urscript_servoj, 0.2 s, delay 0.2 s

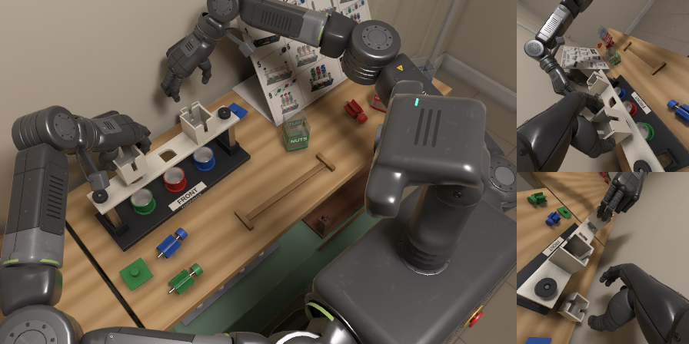R joints 108 11 -94 43 125 -68 -62, 656 -20 175, 20 -1 -98, 6 100 0, 67, tips 15 6 124, 24 88 126, 7 88 125, -10 40 65, -21 39 59. L joints 114 49 -93 84 123 -69 -60, 550 203 206, 25 1 -97, -3 100 0, 48, tips 15 -15 125, 23 -78 125, 6 -78 125, -10 -42 56, -22 -42 51. Torso joints 230. Base. Camera -15 331 905, 43 -36 -83, -65 -76 -1
servoj([1.8766, 0.1970, -1.6409, 0.7560, 2.1730, -1.1790, -1.0793]) # right
rq_move(78) # right
set_thumb([0.015, 0.006, 0.124]) # right
set_index([0.024, 0.088, 0.126]) # right
set_middle([0.007, 0.088, 0.125]) # right
set_ring([-0.010, 0.040, 0.065]) # right
set_little([-0.021, 0.039, 0.059]) # right
servoj([1.9883, 0.8620, -1.6272, 1.4625, 2.1513, -1.2072, -1.0407]) # left
rq_move(128) # left
set_thumb([0.015, -0.015, 0.125]) # left
set_index([0.023, -0.078, 0.125]) # left
set_middle([0.006, -0.078, 0.125]) # left
set_ring([-0.010, -0.042, 0.056]) # left
set_little([-0.022, -0.042, 0.051]) # left
set_torso([0.230])
set_base([0.000, 0.000, 0.0000])

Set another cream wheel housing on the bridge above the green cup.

servoj([1.7898, 0.2267, -1.6837, 0.8097, 2.1308, -1.0306, -1.1070]) # right
set_thumb([0.015, 0.006, 0.125]) # right
set_index([0.024, 0.087, 0.126]) # right
servoj([1.9901, 0.8626, -1.6261, 1.4616, 2.1526, -1.2100, -1.0410]) # left
rq_move(168) # left
set_thumb([0.018, -0.053, 0.113]) # left
set_index([0.022, -0.057, 0.121]) # left
set_middle([0.005, -0.059, 0.119]) # left
set_ring([-0.010, -0.042, 0.057]) # left
set_little([-0.021, -0.041, 0.052]) # left
set_base([0.000, 0.000, -0.0003])
